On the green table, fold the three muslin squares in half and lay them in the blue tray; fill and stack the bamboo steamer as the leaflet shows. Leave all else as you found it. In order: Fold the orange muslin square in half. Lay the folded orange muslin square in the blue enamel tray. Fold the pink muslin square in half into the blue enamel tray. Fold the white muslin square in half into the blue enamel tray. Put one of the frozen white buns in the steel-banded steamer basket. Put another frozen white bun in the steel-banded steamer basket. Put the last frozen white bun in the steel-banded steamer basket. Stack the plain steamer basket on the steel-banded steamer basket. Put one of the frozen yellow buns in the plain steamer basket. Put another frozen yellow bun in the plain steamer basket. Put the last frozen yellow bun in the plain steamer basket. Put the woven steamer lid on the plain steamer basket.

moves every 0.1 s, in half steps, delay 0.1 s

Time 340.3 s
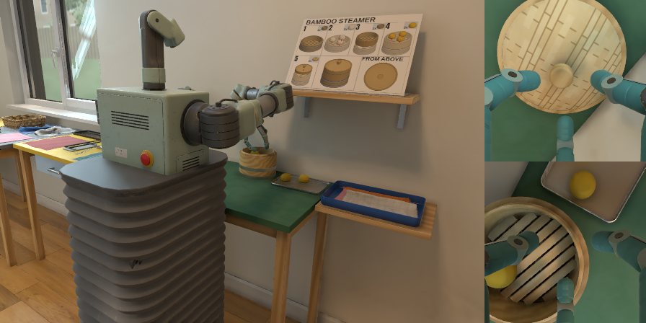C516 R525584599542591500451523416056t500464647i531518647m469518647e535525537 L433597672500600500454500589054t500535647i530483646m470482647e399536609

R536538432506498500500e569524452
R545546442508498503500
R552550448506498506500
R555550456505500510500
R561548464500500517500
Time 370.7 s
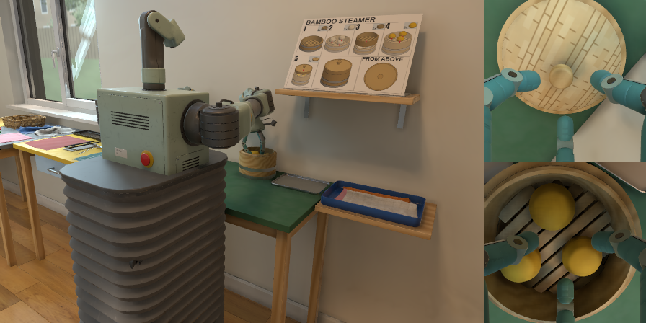C516 R521592613521598493446505416056t500464646i531518646m469518646e517531546 L433597672500600500454500589054t500535647i530483646m470482647e399536609

R494456485505498479500
R491458476505498480500
R484464454505498485500
R479474432506498487500
R477482412508498490500
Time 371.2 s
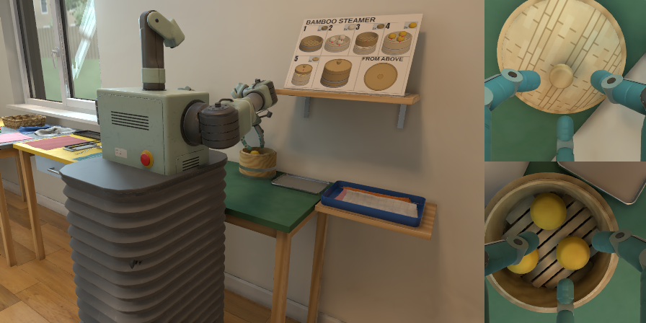C516 R520585610534594496449515415056t500464646i531518646m469518646e519524545 L433597672500600500454500589054t500535647i530483646m470482647e399536609

R479490402509498492500
R484496397510500495500 L500498494
R493502398513500498500 L498500493
R506508401515502501500 L498504493
R518514403518504504500 L500508494
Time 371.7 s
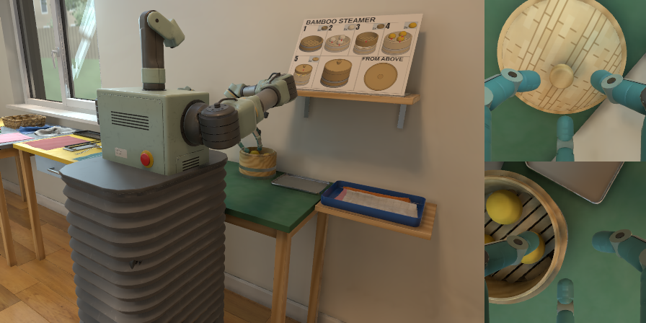C516 R517584592538592503450523416056t500464646i531518646m469518646e535518536 L433598672500600500454500589054t500535647i530483646m470482647e399536609

R529520404519506506500 L500510494
R534524406521506507500 L500514494
R538526407520506509500 L500516494
R540528408520506511500 L498518493
R543528411519506513500 L498520493
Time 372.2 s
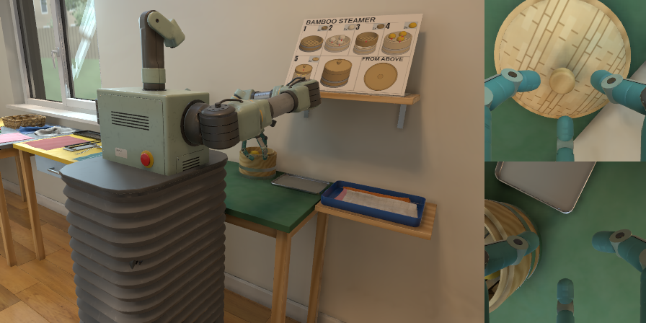C516 R523588575535593514446532422056t500464646i531518646m469518646e553521522 L433601672500600500454500589054t500535647i530483646m470482647e398538609

R545526412518506515500 L498520493
R548528415519506517500 L500520494
R550528416519506519500 L500516494
R552528416519506519500 L500514494
R550528416519506519500 L500512494
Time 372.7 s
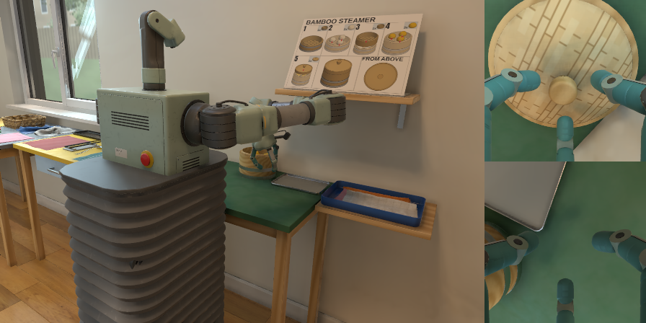C516 R531594559525594525440535428056t500464646i531518646m469518646e569530502 L433605671500600500454500589054t500535647i530483646m470482647e398540609

R546524423517506518500 L499510496
R538522433514506515500 L499508496
R531516447511504512500 L499504496
R524512462508502509500 L499502496
R515506475506502506500
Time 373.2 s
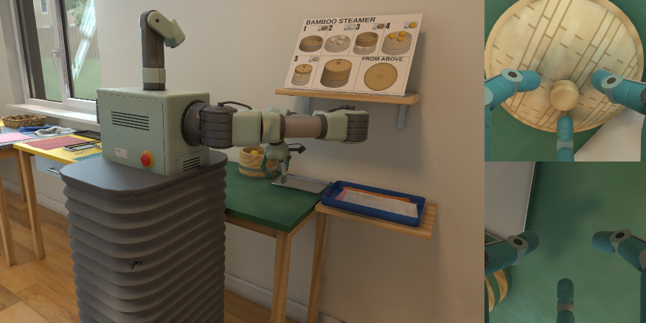C516 R539599546516593533433535434056t500464646i531518646m469518646e578538478 L433607671500600500454500589054t500535647i530483646m470482647e398542609

hold
hold
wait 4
R498498499
R499498502
R499498504
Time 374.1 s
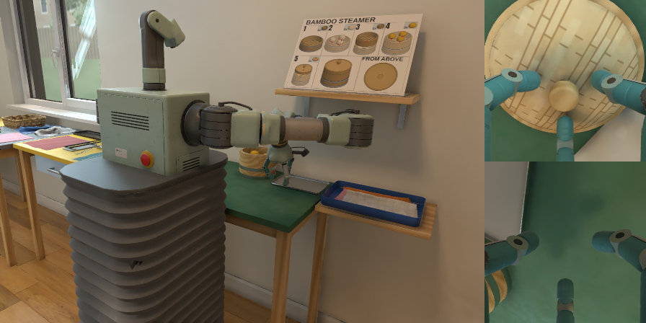C516 R541600544514593535432535435056t500464646i531518646m469518646e579540471 L433607671500600500454500589054t500535647i530483646m470482647e398542609

hold
hold
hold
R499498497 Lt500497500i499501501m502502500
Lt500495500i497502501m505503500
Lt500495500i496502500
